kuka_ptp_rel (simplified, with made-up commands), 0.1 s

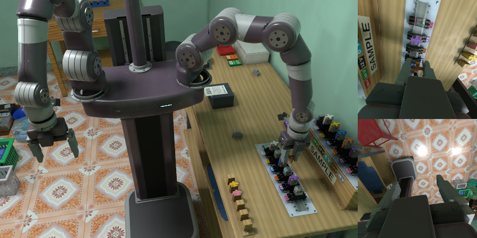R joints 20 -11 43 115 0 34 -20, 306 -277 324, 0 0 -100, 0 -100 0, 94. L joints 53 45 28 89 1 18 -54, 294 501 132, 0 -1 -100, 0 -100 1, 33. Torso joints 858. Base. Camera 985 2 985, -75 10 -65, 16 99 -3

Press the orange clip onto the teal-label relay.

L: PTP_REL {A1 0.10, A2 1.02, A3 -0.01, A4 -0.86, A5 -0.02, A6 -0.16, A7 -0.08}
L: GRIP(22.6)
